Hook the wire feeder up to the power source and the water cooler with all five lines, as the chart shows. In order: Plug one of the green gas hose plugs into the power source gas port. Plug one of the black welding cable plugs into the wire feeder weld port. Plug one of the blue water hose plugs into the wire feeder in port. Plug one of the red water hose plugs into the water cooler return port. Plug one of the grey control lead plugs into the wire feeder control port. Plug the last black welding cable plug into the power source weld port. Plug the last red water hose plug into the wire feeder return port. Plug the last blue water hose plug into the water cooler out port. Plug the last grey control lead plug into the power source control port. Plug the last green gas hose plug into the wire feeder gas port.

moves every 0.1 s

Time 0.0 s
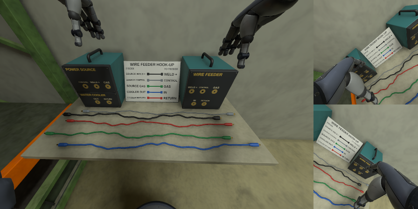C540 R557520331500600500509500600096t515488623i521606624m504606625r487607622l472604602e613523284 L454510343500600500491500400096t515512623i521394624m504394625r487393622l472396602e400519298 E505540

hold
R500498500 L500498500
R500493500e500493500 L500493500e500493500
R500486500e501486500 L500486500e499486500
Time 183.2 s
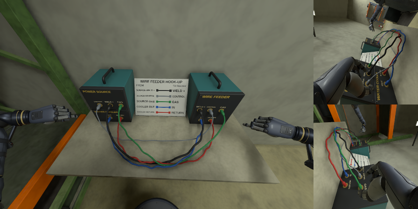C542 R623608329472564572409458502028t516517624i515577625m506543574r490540566l478539560e623603231 L393601340536572559409542504029t515483624i515423625m506457574r490460566l478461560e382602250 E500542

R501500498
hold
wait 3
R500501501
hold
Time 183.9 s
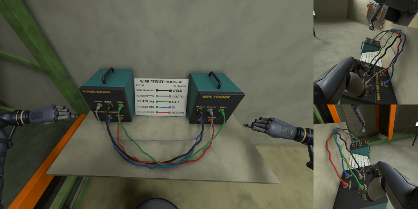C542 R623608329472564572409458502028t516517624i515577625m506543574r490540566l478539560e623603231 L393601340536573559409542504029t515483624i515423625m506457574r490460566l478461560e382602249 E500542

R500500500
hold
hold
hold
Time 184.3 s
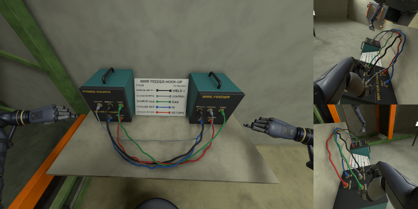C542 R623608329472564572409458502028t516517624i515577625m506543574r490540566l478539560e623603231 L393601340536573559409542504029t515483624i515423625m506457574r490460566l478461560e382602249 E500542

hold
hold
hold
hold
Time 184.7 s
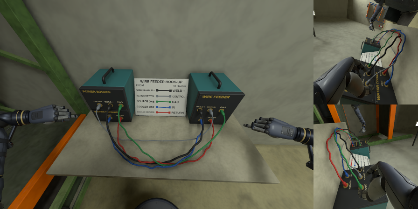C542 R623608329472564572409458502028t516517624i515577625m506543574r490540566l478539560e623603231 L393601340536573559409542504029t515483624i515423625m506457574r490460566l478461560e382602249 E500542

done
